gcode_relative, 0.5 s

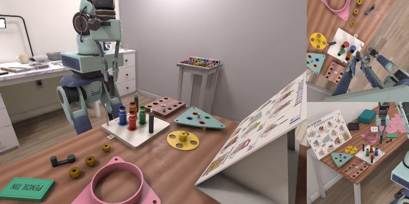R 396 -145 993, 0 1 -100, -70 -72 0, 17. Base. Camera 895 -495 1153, -59 70 -40, 76 65 2

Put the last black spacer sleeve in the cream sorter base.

G91 G1 X-5.6 Y-20.6 Z-17.8 A0.0 B0.0 C0.0 S13.0
